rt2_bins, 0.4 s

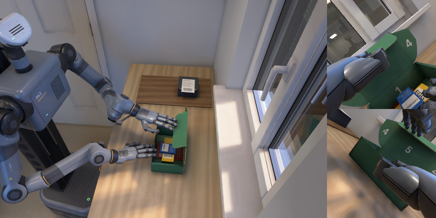R 527 -63 836, 35 19 -92, 80 46 40, 41, tips 60 91 68, 33 143 96, 6 154 100, -22 148 93. L 604 42 954, 48 -4 -88, -87 7 -48, 41, tips 61 -91 68, 33 -143 96, 6 -154 100, -22 -146 95. Base. Camera 800 -643 1896, -16 65 -74, 97 24 0

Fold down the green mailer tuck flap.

0 128 128 128 128 128 128 183 129 128 128 128 126 130 128 131 126 128 130 125 99 144 150 125 102 126 153 126 128 127 128 128 128 128 129 129 128 128 128 128 128 128
